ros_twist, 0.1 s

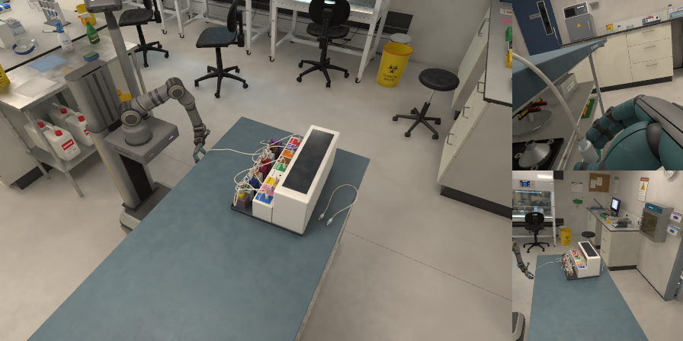R 395 119 757, 82 -25 -51, -25 -97 7, 24, tips 13 21 104, 20 58 105, 5 58 105. Base. Camera 1252 -817 1977, -34 60 -72, 87 48 -1

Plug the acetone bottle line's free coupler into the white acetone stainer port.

twist: {linear: {x: 0.000, y: 0.000, z: 0.000}, angular: {x: 0.00, y: 0.00, z: 0.00}}
gripper: {position: 0.024}
thumb: {thumb_x: 0.000, thumb_y: 0.009, thumb_z: -0.002}
index: {index_x: 0.010, index_y: 0.015, index_z: 0.000}
middle: {middle_x: 0.000, middle_y: 0.000, middle_z: 0.000}
cmd_vel: {linear: {x: 0.000, y: 0.000}, angular: {z: 0.00}}
